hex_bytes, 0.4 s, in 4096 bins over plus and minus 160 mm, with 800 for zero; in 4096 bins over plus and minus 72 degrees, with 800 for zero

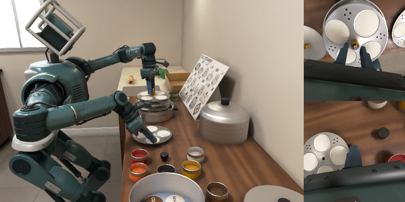R -3 452 822, 62 79 3, 5 0 -100, 0. L -9 359 1165, 6 100 -2, -36 0 -93, 31. Base. Camera 1315, -1 34 94, 100 2 0

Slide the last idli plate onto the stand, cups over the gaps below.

800800800800800800FFF840A5966082F8DF76ACF5800800800
